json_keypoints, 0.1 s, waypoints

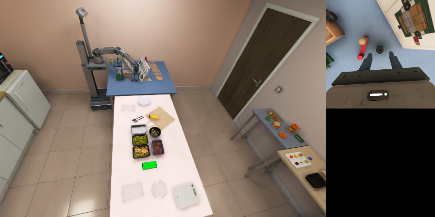R 637 -346 69, -1 -1 -100, 93 -36 -1, 50. Base. Camera 398 -2323 1430, 27 64 -72, 96 -25 13
{"arm": {"points": [639.0, -344.8, 189.3, 604.9, -333.2, 69.7, 669.8, -358.2, 69.0]}, "base": [0.0, 0.0, 0.000]}

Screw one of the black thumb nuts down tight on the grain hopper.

{"arm": {"points": [639.7, -345.5, 173.9, 606.3, -333.9, 54.1, 671.3, -358.4, 53.8]}, "base": [-0.1, 0.0, 0.000]}
